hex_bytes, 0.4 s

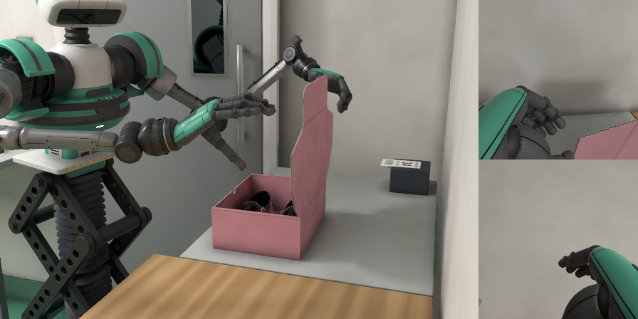R 23 217 928, 90 44 -7, 43 -90 -12, 96, tips 15 -12 123, 21 106 124, 4 106 125, -13 107 122, -28 104 102. L 246 250 1439, -8 70 -71, -97 11 22, 28, tips 15 -25 124, 21 -68 125, 4 -68 125, -13 -70 122, -28 -71 109. Base. Camera 531, 0 27 96, 100 1 0

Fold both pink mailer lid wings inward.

80092787D7857C98E6000800800800800800800800800800800800800800800800800800800800800800B41800800800800800800800800800800800800800800800800800800
